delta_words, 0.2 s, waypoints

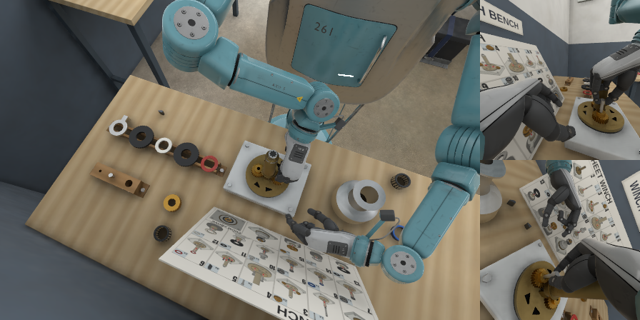R 86 623 201, -27 96 6, -22 0 -98, 2, tips 16 34 125, 16 57 126, 7 45 64. L 130 625 90, -36 67 65, 93 26 25, 31, tips 15 -15 124, 15 -78 125, 6 -44 74. Base. Camera 725, -3 93 36, 100 4 0

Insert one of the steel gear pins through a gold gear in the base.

R left 1 down 11 away 1 cw 1 close 2t500507498i501493498m500500500 L right 0 ccw 1t500500500i500500500m500500500 B500500500
